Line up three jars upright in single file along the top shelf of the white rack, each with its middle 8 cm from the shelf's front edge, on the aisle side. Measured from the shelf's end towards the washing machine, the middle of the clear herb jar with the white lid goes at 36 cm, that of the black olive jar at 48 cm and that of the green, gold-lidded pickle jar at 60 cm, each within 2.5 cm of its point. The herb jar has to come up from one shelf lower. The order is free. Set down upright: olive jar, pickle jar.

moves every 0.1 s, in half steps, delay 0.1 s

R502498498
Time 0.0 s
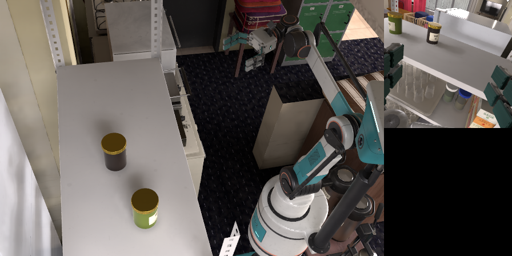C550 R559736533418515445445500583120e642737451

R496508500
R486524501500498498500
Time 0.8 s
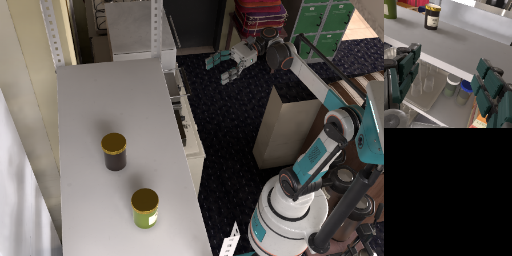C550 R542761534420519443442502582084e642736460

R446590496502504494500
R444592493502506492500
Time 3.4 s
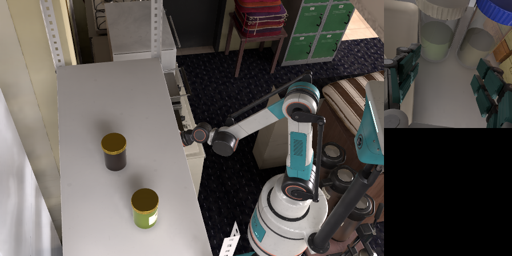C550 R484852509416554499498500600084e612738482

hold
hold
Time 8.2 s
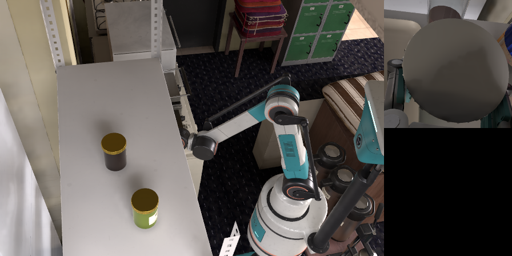C550 R464852502416555499499500600069e602741481

R575448513498502500500
R595460518500504500500
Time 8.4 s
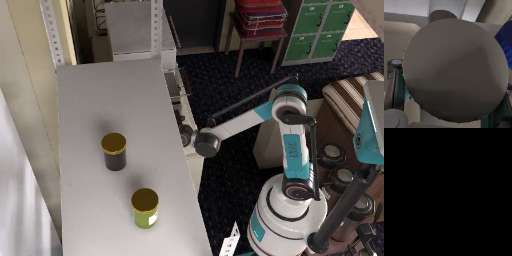C550 R467848502416555499499500600069e606740481

R603478521500504502500
R605486519500506502500
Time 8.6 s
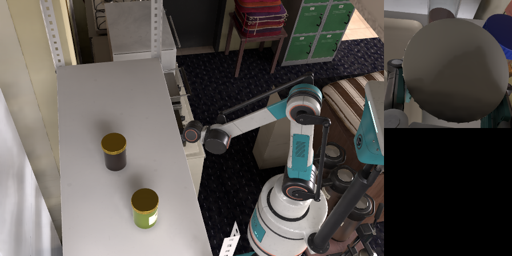C550 R481843505416555500500501600069e621736478

R603482517502508500500
R598462507502508498500
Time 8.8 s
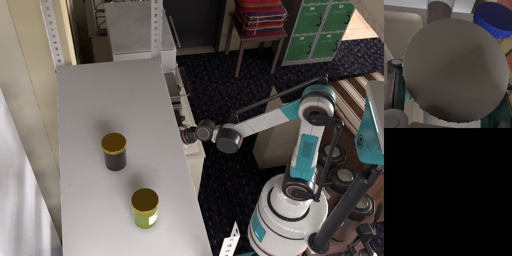C550 R489843507416554501502501600069e626735476

R590438498500508498500
R582422494500508498500
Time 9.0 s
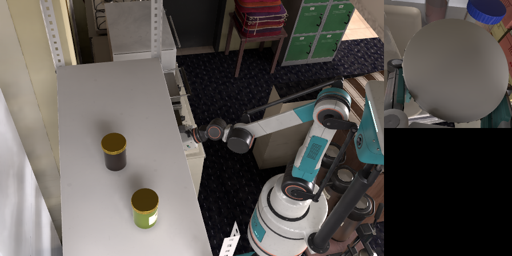C550 R502837508417556505506500600069e647735468

R573414489500508498500
R563408489500508496500
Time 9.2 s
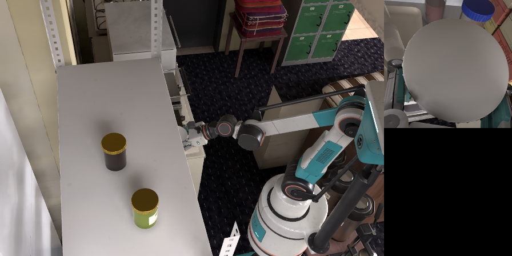C550 R511829507418557507509500600069e663739461

R554404490500506494500
R548400492498504494500
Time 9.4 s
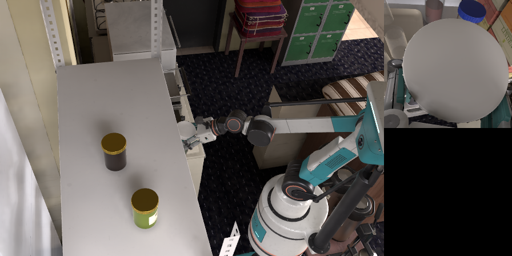C550 R518819505420559509512500599069e676744456

R540398494498502494500
R530392495500500494500
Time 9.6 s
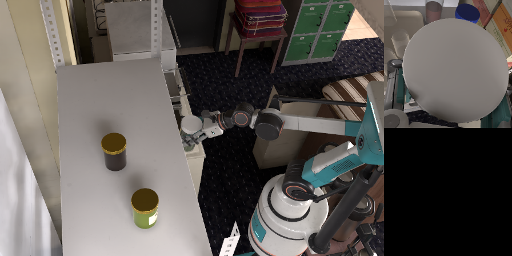C550 R523808504422562510513501599069e684748453

R520390495498500494500
R510388496498498494500
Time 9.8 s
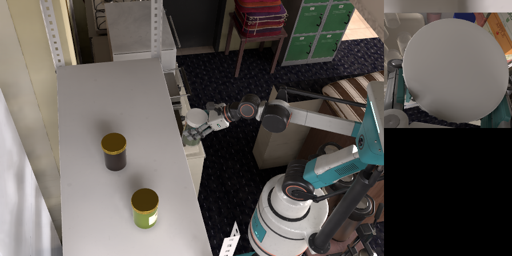C550 R526796503424564510513500599069e687750452

R502386496500496494500
R492388496500494494500
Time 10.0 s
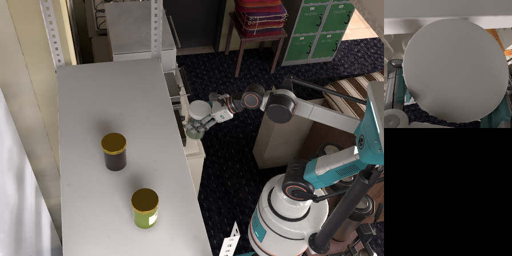C550 R527784503425566509512500599069e686749452

R480392493498494494500
R459404488498494494500
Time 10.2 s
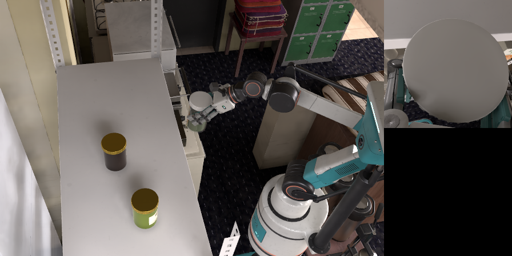C550 R526773502427568507510500599069e682747455

R437422483498492494500
R415454480500490498500
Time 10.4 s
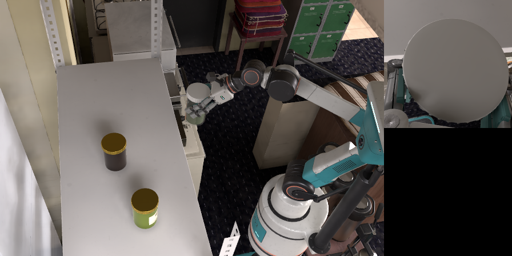C550 R521763500429570505508500600069e674743460

R401482475500492500500
R397500473500494502500
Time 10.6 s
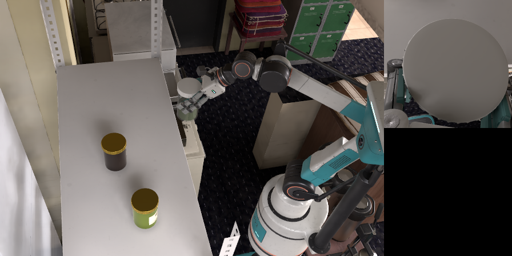C550 R511759498430571503504500600069e666739464

R403510474500494502500
R425520481500494502500
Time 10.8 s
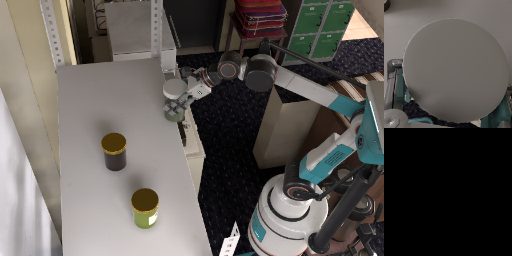C550 R499760495430571501502500600069e657737468

R449524486
R476524493
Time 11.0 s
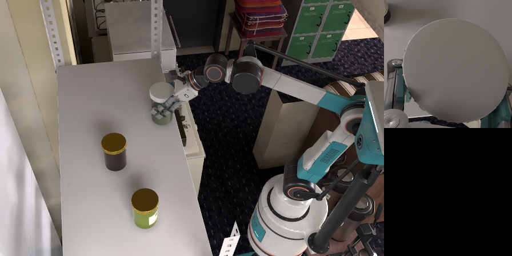C550 R490763492429571500500500600069e652736469

R494520498
R502510500
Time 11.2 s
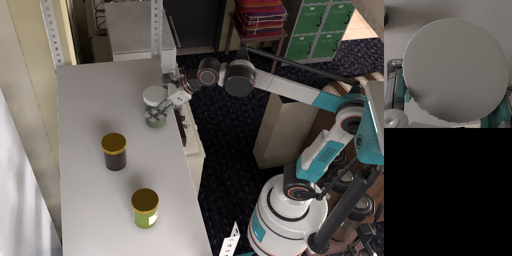C550 R488766492429571500500500600069e652736469

hold
R502502500498500498500
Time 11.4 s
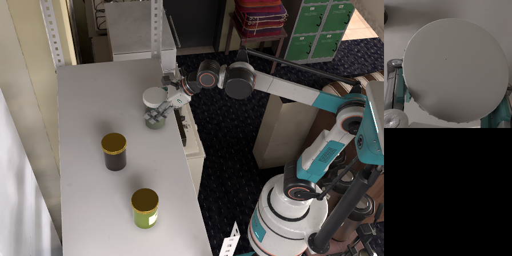C550 R488766492429570500500500600069e652736469

hold
R500504500498498498526
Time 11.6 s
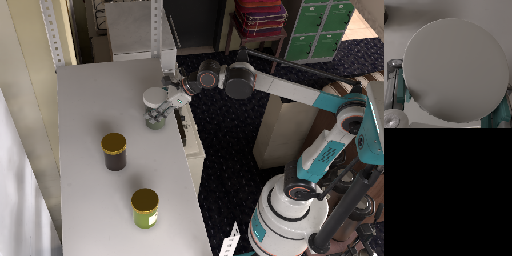C550 R488766492429570500500500600069e651736470

hold
hold
